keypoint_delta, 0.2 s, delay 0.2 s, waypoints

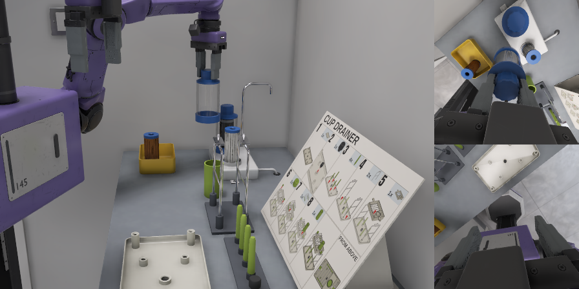R -208 122 812, 0 100 0, -33 0 -94, 94. L -23 234 1341, 0 100 1, 81 1 -59, 41. Base. Camera 1296, 1 32 95, 100 -2 0

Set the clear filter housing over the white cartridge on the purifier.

R500501499500499501500499501 L572501468502500528499501471 B501500500
